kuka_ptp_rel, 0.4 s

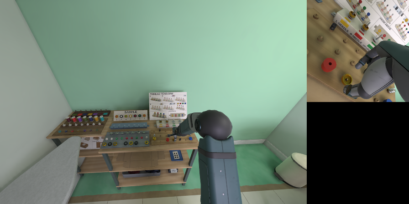R joints -4 34 112 -3 0, 623 51 54, 0 0 -100, 100 6 0, 28, tips 15 17 124, 15 76 125, 6 44 74. Torso joints 610. Camera 30 180 764, 85 7 -52, 8 -100 0

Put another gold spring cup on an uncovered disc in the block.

PTP_REL {A1 0.07, A2 3.24, A3 -0.17, A4 -3.08, A5 -0.06}
GRIP(16.5)
SET_thumb({thumb_x 0.1, thumb_y 5.2, thumb_z 0.1})
SET_index({index_x 0.2, index_y -6.1, index_z 0.1})
